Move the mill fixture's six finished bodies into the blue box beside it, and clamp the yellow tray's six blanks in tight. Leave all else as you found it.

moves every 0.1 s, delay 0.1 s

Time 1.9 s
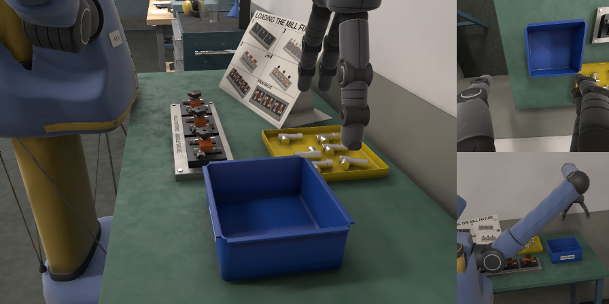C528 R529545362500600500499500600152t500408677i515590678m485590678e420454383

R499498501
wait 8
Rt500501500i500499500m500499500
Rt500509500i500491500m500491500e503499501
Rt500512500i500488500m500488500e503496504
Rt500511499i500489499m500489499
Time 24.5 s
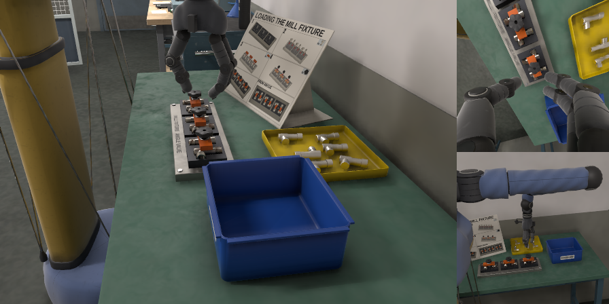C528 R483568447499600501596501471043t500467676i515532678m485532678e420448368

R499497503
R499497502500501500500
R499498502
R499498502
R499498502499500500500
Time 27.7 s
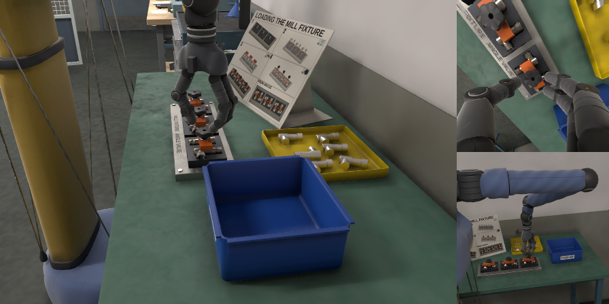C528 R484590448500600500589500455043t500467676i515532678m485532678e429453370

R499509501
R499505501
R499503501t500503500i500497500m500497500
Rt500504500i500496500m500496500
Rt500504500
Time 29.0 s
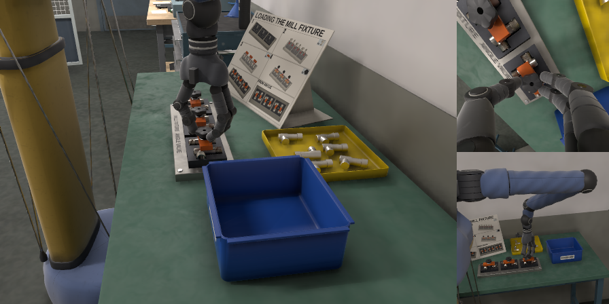C528 R485595448500600500589500454033t500467677i515523678m485522678e431455371

Rt500518495i500488496m500489496
R498499502500497500500t500518494i500487495m500487495
R499498501500493500500t500515495i500488496m500488496
R499498501500488500500t500518494i500485495m500485495
R499498501500485500500t500521493i500483494m500484494
R499498502500480500500t500523492i500481494m500483494e499498499
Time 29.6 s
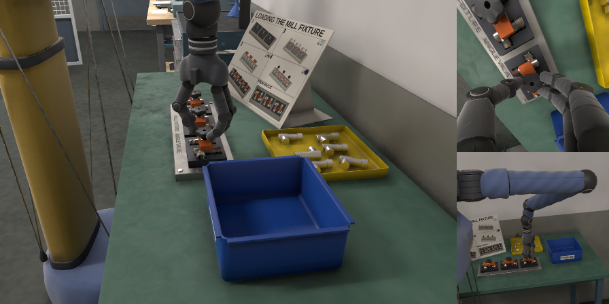C528 R484595448500600500594500465029t500470676i515522677m485521677e431455371

R499498502500476500500
R499498501500469499500
R499498501500463499500i500481493e498496499
R499498501500457500500
R499498501500453500500
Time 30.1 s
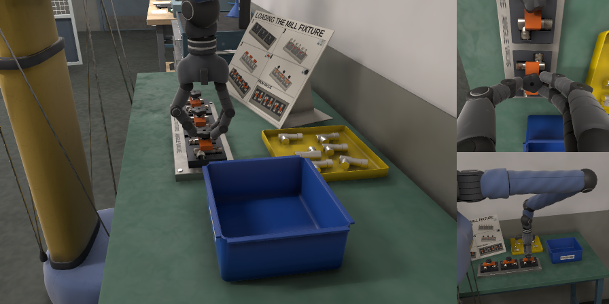C528 R484595448501600500598499518029t500470676i515522678m485521677e431454371

R499498501500451500500
R499498500499451500500
R499498500499451500500e500498499
R499498500500451499500
R499498500500451499500
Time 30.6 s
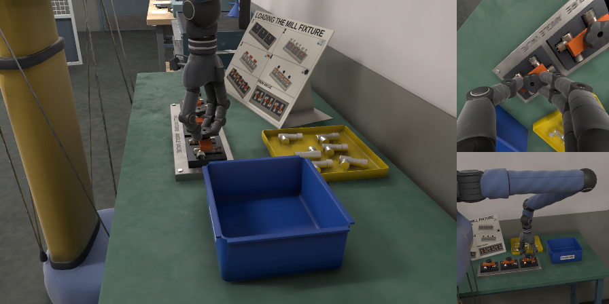C528 R484594449500600500548500588028t500470676i515522678m485521678e432454371

R499498500500452499500e500496501
R500498500499452500500
R500498500499451500500
R500498500500451499500
R500498500500451499500
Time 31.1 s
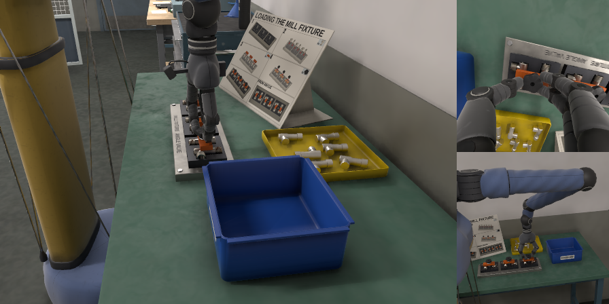C528 R484594449500600500461500592028t500471676i515522678m485522678e433453371

R500498500500451499500m500481493e499498500
R501498500499451499500
R501498501499451499500
R501498501500451499500e498498499
R501498500500452499500
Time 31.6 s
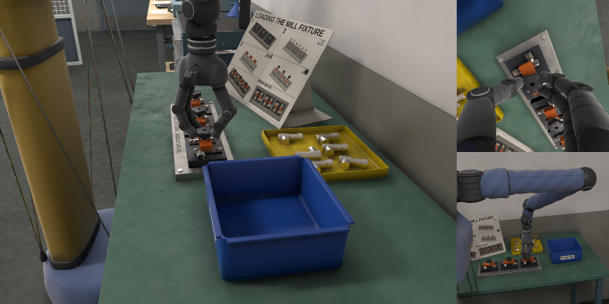C528 R484594448500600500404500527028t500471676i515522678m485521678e433452371

R501498501500452499500
R501498501500451499500e499498500
R501498501500451499500
R501498501500451499500
R500498501500451499500e497499499
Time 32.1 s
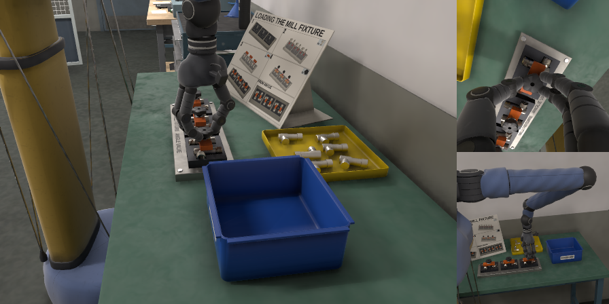C528 R484594448500600500418500442028t500471676i515522678m485522678e434451372

R500498501500451499500
R500498502500451499500e498498499
R500498502500452499500
R500498502501452499500e498496500
R500498502501454500500e494501497
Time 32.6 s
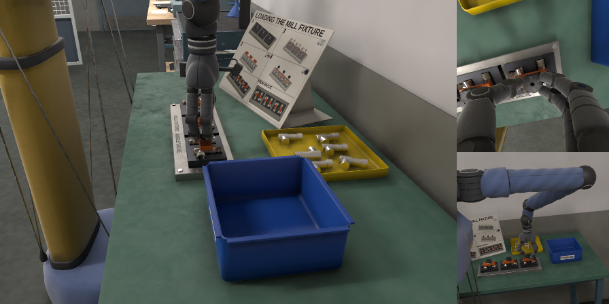C528 R484594448500600500494500400028t500471676i515522678m485521678e434451372

R500498502500459500500t500521492i500482493m500482493
R500498501500469500500t500510497i500491497m500491497
R500498502500479499500t500499500i500500501m500500501
Rt500499500i500502500m500502500
R499498502501503500500t500498500i500503500m500503500
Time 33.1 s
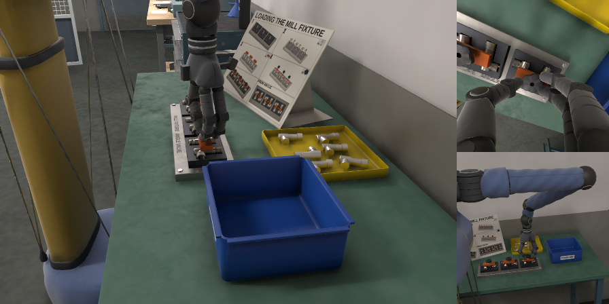C528 R484594448501600500550499413031t500469676i515523678m485522678e434451372

R499499501501517500500t500497500i500504500m500504500
R499499501500529500500t500496500i500508500m500509500
R499499501500538500500t500498500
R499498502500545501500t500501500m500505500
R499498501500548501500
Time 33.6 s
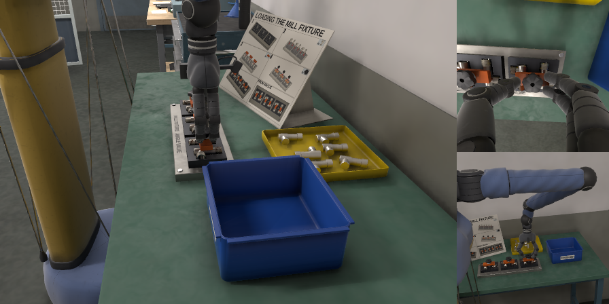C528 R484594448500600500506500400044t500465676i515531678m485532678e433452371

R499498501500549500500e498499500
R499499501500548500500
R499498501500548500500
R499499501500549500500
R499499501500549500500
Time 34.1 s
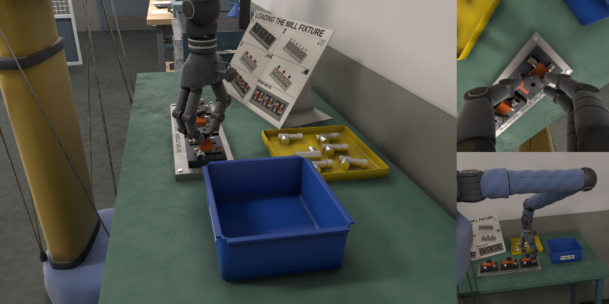C528 R484594448500600501426501432043t500467676i515532678m485532678e432452371

R499499501500548501500e498502500
R499498501500548501500
R499498501499549501500
R498499501499549500500e499499499
R499499501500548500500
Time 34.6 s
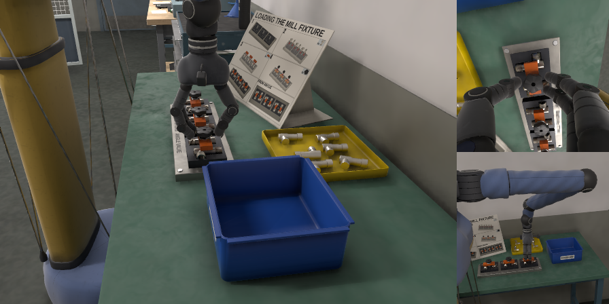C528 R484594448500600500401500515043t500467676i515532678m485532678e431454371

R500498501500548500500
R499498501500549501500
R499499502500549500500
R499499501500548500500e497499499
R499498501500548500500
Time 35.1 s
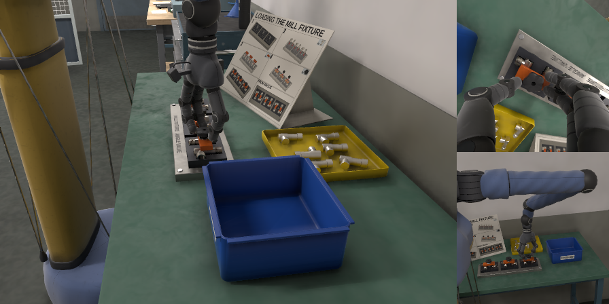C528 R484594448501600500450500586043t500467676i515532678m485532678e431455371

R499498501500548501500
R498499501500548501500
R499499501500549500500e497500499
R499498501500549500500
R500498502500548500500
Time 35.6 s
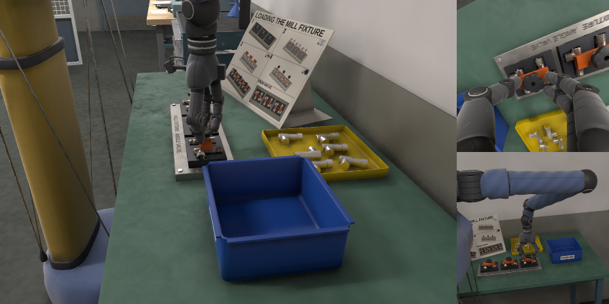C528 R484594448500600500536500593043t500467676i515532678m485532678e430455371

R499499502500548501500
R499499501500549501500
R499498501500549500500e496500499
R498498501500548500500
R499498501500548500500
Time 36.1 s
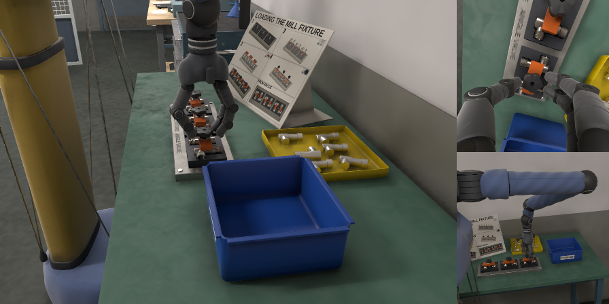C528 R484594448500600500595500531043t500467676i515532678m485532678e430456371

R499499501500548501500e498500499
R499499501500544500500
R499499501500537500500t500503500i500496500m500495500
R499499501500527500500t500511500i500489500m500489500
R499498501500517500500t500505499i500495499m500495499
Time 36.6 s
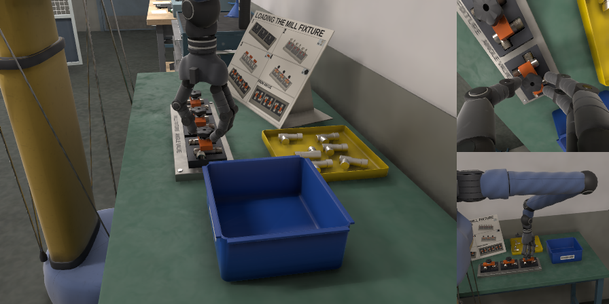C528 R484594448500600501590500455039t500468676i515530678m485530678e429456371

R499498501500508500500t500512496i500492497m500492497
Rt500519492i500489495m500489495
Rt500521491i500487495m500488495
Rt500523491i500484495m500485495
R501497501499498500500t500522492i500485496m500486496
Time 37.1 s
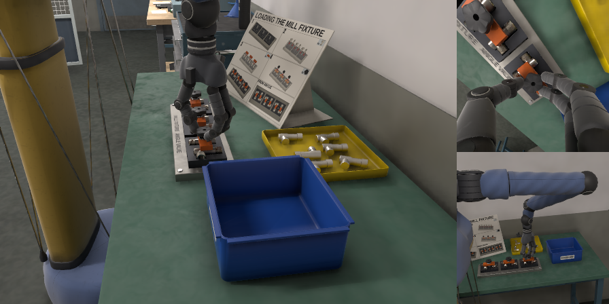C528 R484594448500600501584500446029t500472675i515524676m485523676e429456370

R501497501499491500500t500521493i500486496m500487497
R501497501500482499500t500520493m500488496e499496500
R501498501500470499500i500487496m500489496
R501498501500460500500t500520493i500488496
R501498501500454500500t500519494
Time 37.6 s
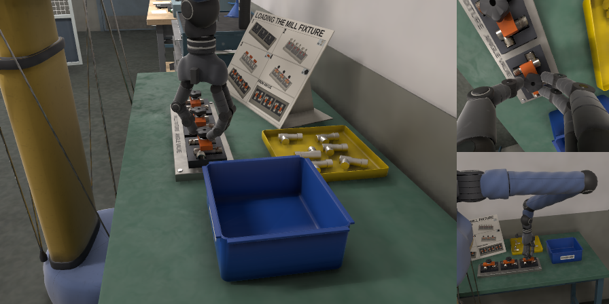C528 R484594448500600500597500474029t500472676i515524677m485522677e430456371

R501498502500451500500
R500497502500450499500e497498499
R500498502500450499500
R500498502500450499500
R500497502500450500500e500496499
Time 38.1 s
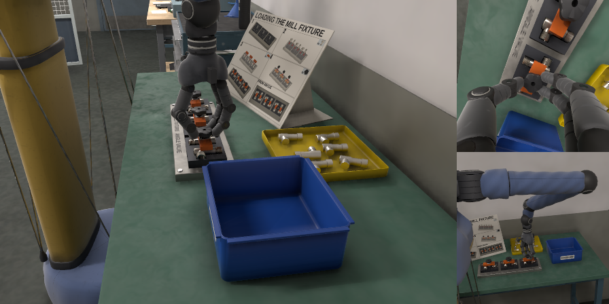C528 R484594448500600500582500558029t500472676i515524677m485522677e430455371

R500498502500449500500
R500498502500449499500
R499498502500450499500
R499498501500450499500e498498500
R499498501500450500500
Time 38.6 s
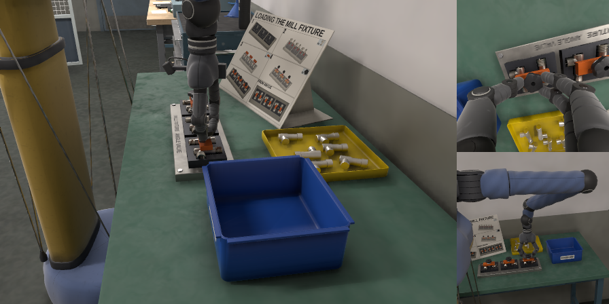C528 R484594448500600500504500600029t500472676i515524677m485523677e430455371

R499498502500451500500
R499498502500451500500
R499498501500451499500e498496499
R499498501500451499500
R499498501500451499500
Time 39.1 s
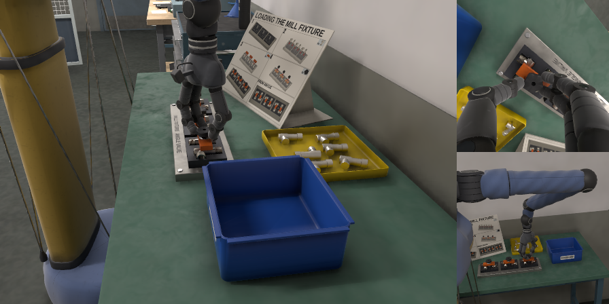C528 R485594448500600500424500565029t500473676i515525677m485523677e431454371

R498498501500451500500
R498498501500451500500
R499498500500450500500e498498499
R499498500500450499500
R499498500500451499500e498496499
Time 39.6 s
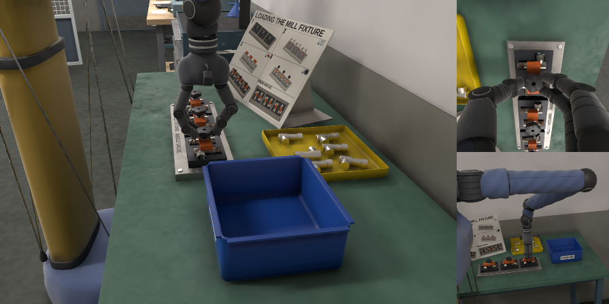C528 R484594449500600501402500481029t500473676i515525677m485523677e432454371

R499498500500451499500
R499498500500451499500
R499498499500451499500
R500498499499451499500e500497500
R500498500499451499500
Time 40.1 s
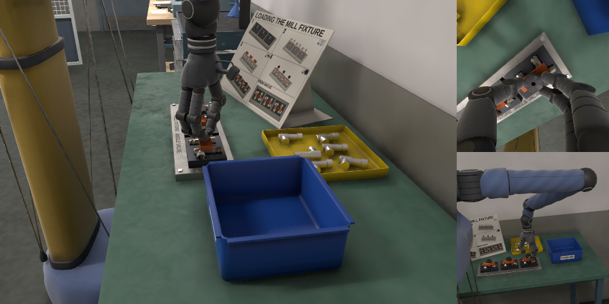C528 R484594449500600501454501411029t500473676i515524677m485523677e431453371

R501497500500451500500
R501498500500453500500
R501498500500457499500e498497499
R501497500500465499500t500510497i500493498m500494498
R501498500500476500500t500501500i500499500m500499500
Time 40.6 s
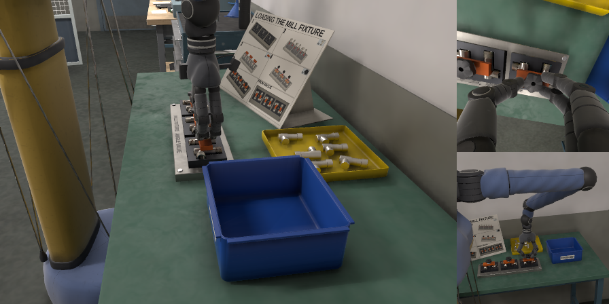C528 R484594448500600500535500406029t500472676i515524677m485523677e432452371

R501498500500488500500t500499500i500501500m500501500
R501498501500500499500t500498500i500503500m500503500
R500498501499513499500t500498499i500504500m500504500
R499498501499527500500t500498499i500504500m500504500
R499498502500537500500
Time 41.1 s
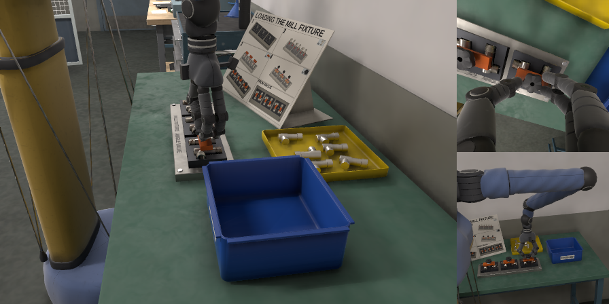C528 R484594448500600500538500408036t500468676i515528677m485526677e432452371

R500499501500544500500m500503500e497501499
R499499501500547500500i500502501m500503501
R499499501500549501500t500500501m500503501
R498498501500549501500i500502501e497501499
R499498501500548500500t500499500
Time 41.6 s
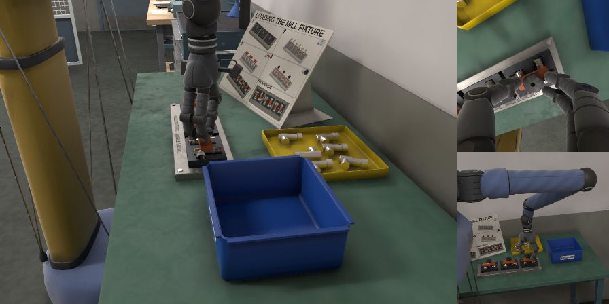C528 R484594448500600500458500409041t500467676i515531678m485531678e432453371

R500498501500548500500m500501500e497499499
R499499501500549500500i500501500
R499498501499549500500
R498499501500548500500
R499499502500548500500e497501499
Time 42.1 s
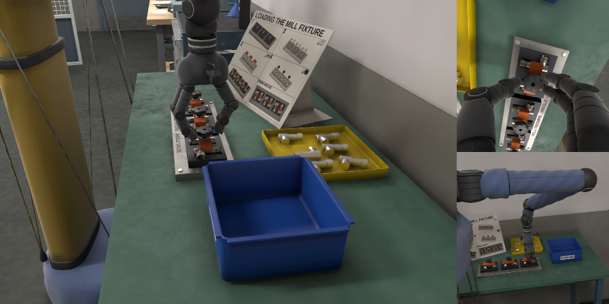C528 R484594448500600500403500476043t500466676i515532678m485532678e431453371

R499499501500549501500
R500498501500549501500
R499498501500548500500e498499500
R499498501500548500500
R499498501500549500500
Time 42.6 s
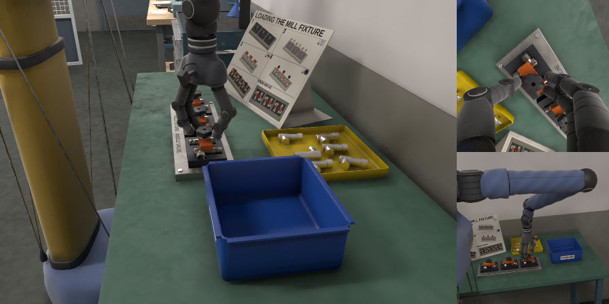C528 R484594448501600500420500560043t500466676i515532678m485532678e431454371

R498499501500549501500
R499499501500548501500
R500499501500548500500e498500500
R499498501500548500500
R499498502500549500500
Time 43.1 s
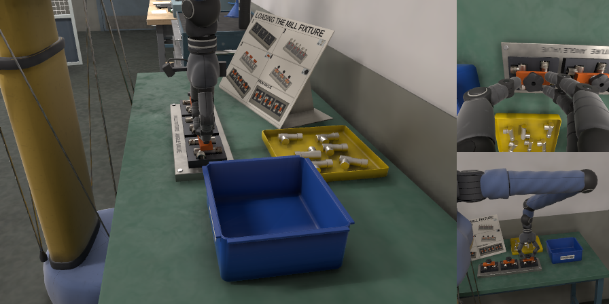C528 R484594448501600500497500600043t500466676i515532678m485532678e430454371

R499499502500549501500
R499499501500548501500e500499500
R499498501500548500500
R499498501500549500500
R498499501500549501500
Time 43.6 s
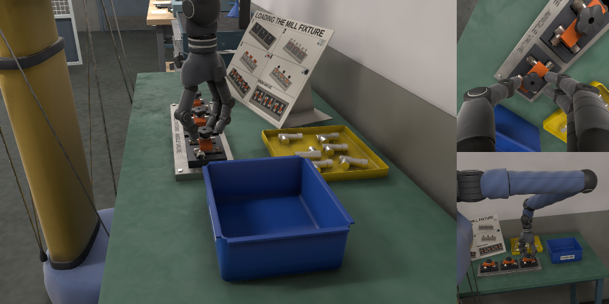C528 R484594448501600500576499565043t500466676i515532678m485532678e430455371

R499499501500548501500
R499498501500548500500e497500500
R499498501500548500500
R499498501500545500500
R499499501500539500500t500502500i500497500m500498500
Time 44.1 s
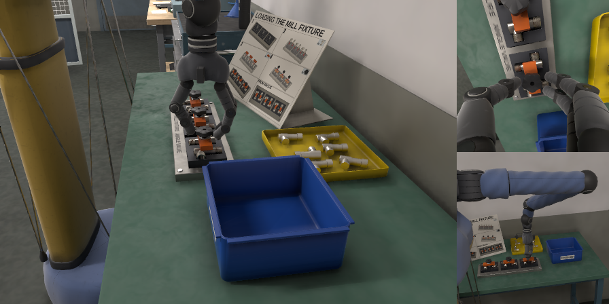C528 R484594448500600501598500483043t500466676i515532678m485532678e430455371

R499499501500529500500t500510500i500489500m500490500
R499499501500519500500t500511500m500490500
R500498502500510500500t500502499i500499499m500499499
Rt500507497i500498498m500499498e501497500
Rt500514494i500492496m500493497
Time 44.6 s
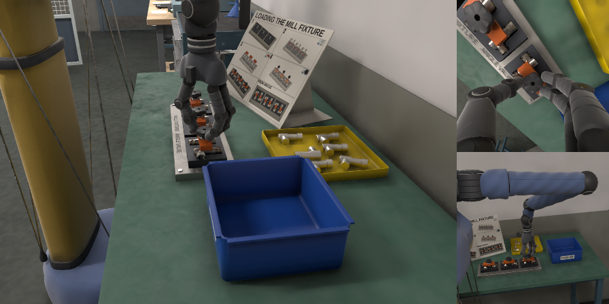C528 R484594448500600501584500446033t500470677i515526678m485525677e429456370

R500498501t500516494i500489496m500490497
Rt500519494i500488496m500488497
R500498501499493500500i500488497m500489497
R500497501499484500500
R501497501500472499500
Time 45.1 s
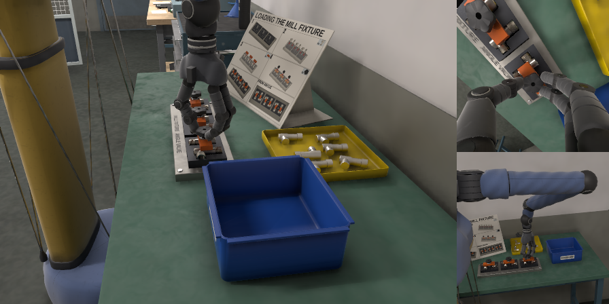C528 R484594448500600500587500451029t500472676i515524677m485523677e430456371

R501498500500462499500
R500498500500455500500
R500498501500452500500e501496500
R501498501500450499500
R501498501500450499500
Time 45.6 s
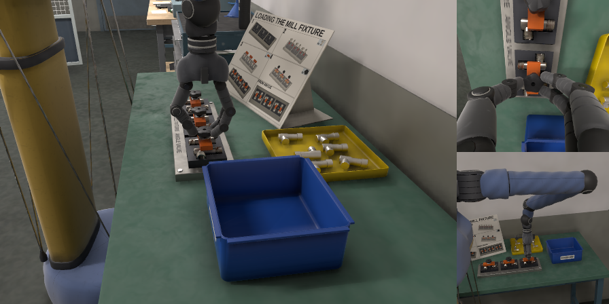C528 R484594448500600500598500522029t500472676i515524677m485523677e430455371

R500498501500450500500
R500498501500450500500
R500498501500450499500e498496499
R500498501500450499500
R500498501500450499500
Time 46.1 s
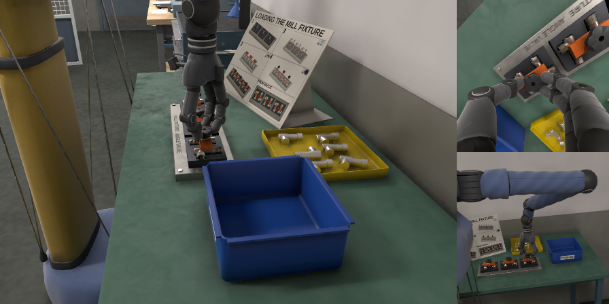C528 R484594448500600500543500590029t500472676i515524677m485523677e430455371

R500498502500450499500
R500498502500450499500
R500498502500450499500e500497500
R500498501500451499500
R500498502499451499500
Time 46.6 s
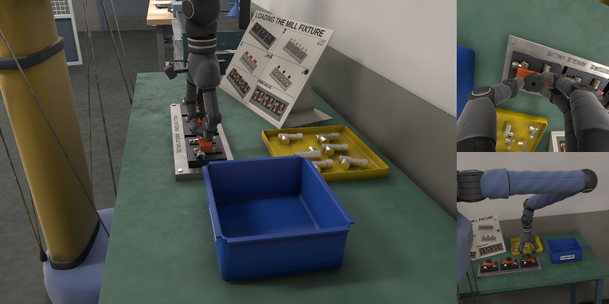C528 R484594448500600501455500589029t500473676i515524677m485523677e431454371

R499498502499451500500
R499498501500451500500e499498500
R499498501500451499500
R499498501500451499500
R499498501500451499500t500516494i500487496m500487496e498497499
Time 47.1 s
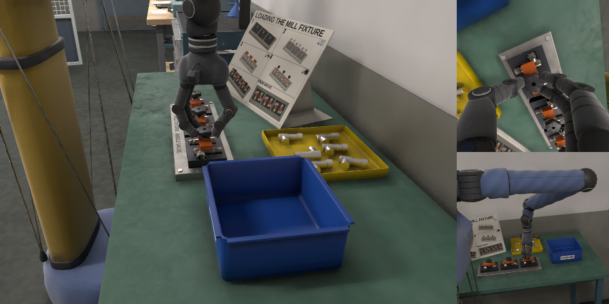C528 R484594448500600500402500520029t500473676i515524678m485524677e431453371

R499498501500451500500
R499498501500451499500
R499498501500451499500
R499498500500450499500
R499498500500451500500e499497499
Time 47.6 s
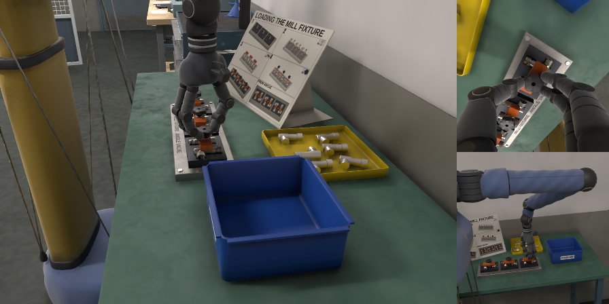C528 R484594449500600500423500436029t500473676i515524678m485524677e432453371

R499498500500451500500
R500498500500451499500
R500498500500451499500
R500498500500452499500e497498499
R500498500500456499500
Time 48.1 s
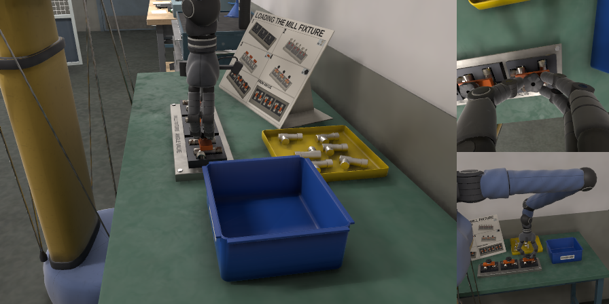C528 R484594448500600500503500400029t500472676i515524677m485523677e432453371

R500498500500463500500t500512497i500492498m500492498
R500498500500474500500t500503499i500498499m500498499
R500498501500485500500t500499500i500501500m500501500
R500498501500498500500t500499499i500503500m500503500
R500498501500510500500t500498499i500504500m500504500e498497498
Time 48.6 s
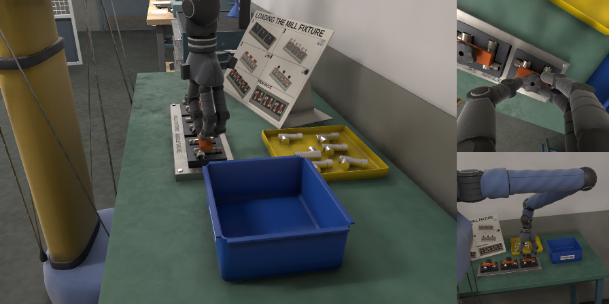C528 R484594448500600500550500414032t500470676i515525677m485524677e432452371

R499498501500524500500t500498500i500504500m500504500
R499498502500535500500t500498500
R498499501500543500500
R499499501500547500500t500500501i500503500m500503500e497501500
R499499501500548500500
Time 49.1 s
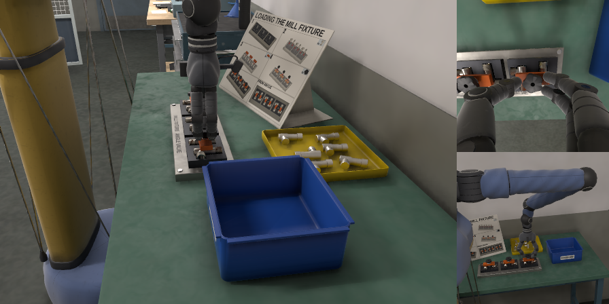C528 R484593448500600501496501400039t500467676i515529678m485528677e432452371

R499499501500549500500m500503500
R498499501500549501500t500499500m500502501
R499498501500549501500e499500500
R499498501499548500500i500501501
R500498501499548500500
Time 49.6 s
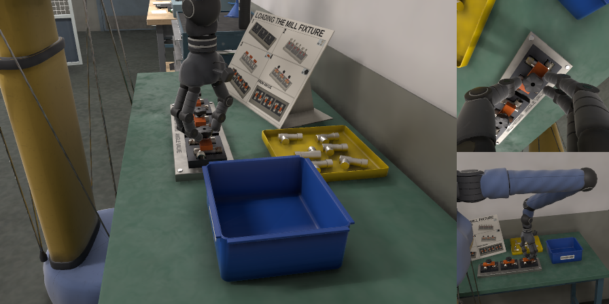C528 R484594448500600501419500441043t500466677i515531678m485532678e431453371

R499499501500549501500
R499499501500549500500e497500499
R499498501500548500500
R499498502500548500500
R499499501500549501500
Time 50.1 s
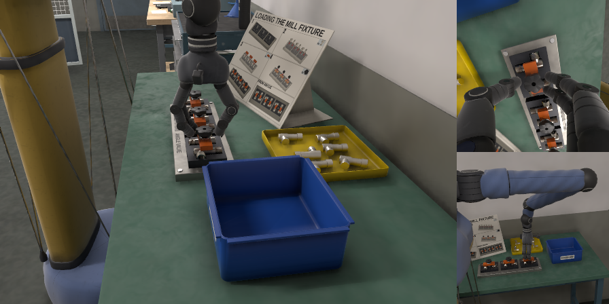C528 R484593448500600500403500525044t500466677i515532679m485532678e431453371

R499499501500549500500e497500499
R499498501500548500500
R499498501500548500500
R499499501500549501500
R499499501500549501500e498500499
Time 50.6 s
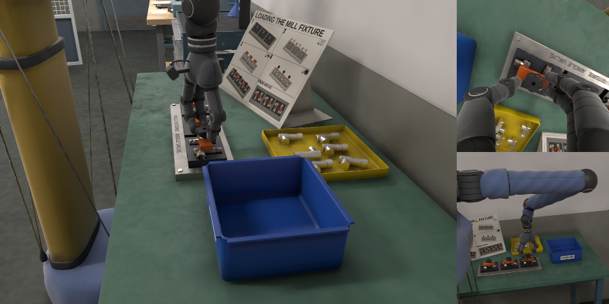C528 R484593448501600500459500591044t500466677i515532679m485532678e430454371

R499498502500548500500
R499498501500548500500
R498499501500548501500
R499498501500548501500e499500500
R499499501500549500500
